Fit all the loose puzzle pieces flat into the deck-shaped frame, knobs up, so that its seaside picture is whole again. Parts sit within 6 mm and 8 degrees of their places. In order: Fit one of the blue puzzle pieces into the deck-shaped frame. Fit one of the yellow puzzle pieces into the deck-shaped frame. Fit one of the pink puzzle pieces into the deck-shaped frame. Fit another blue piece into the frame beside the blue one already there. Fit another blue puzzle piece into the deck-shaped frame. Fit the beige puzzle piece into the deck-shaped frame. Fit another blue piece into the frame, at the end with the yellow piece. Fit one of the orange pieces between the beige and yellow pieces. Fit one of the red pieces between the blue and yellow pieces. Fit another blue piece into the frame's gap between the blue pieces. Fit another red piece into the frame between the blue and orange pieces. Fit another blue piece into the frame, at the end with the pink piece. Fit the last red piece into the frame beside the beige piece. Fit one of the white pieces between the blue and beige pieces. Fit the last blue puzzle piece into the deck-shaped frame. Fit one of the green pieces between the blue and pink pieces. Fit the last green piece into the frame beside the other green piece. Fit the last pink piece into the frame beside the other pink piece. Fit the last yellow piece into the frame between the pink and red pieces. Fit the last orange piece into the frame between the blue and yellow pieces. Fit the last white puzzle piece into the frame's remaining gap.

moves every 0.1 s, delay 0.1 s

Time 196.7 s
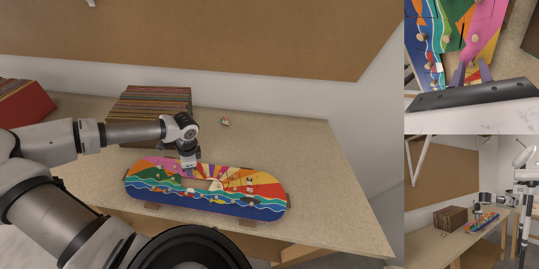C546 R485641338500600500483500599032e415552287 E490547

R481471504500501500500
R467465506
R454463508500502500500
R445462511500503500500e487504462
R441462513499503500500e487514469
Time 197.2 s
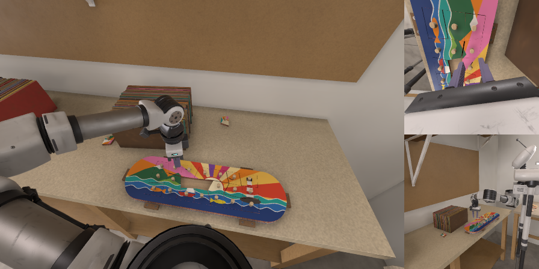C546 R469625341500600501485499599032e411547272 E490547

R440463515499503500500e492508477
R441463517500503500500e498498484
R442464520500503501500
R442467523500503501500
R441474528500503500500
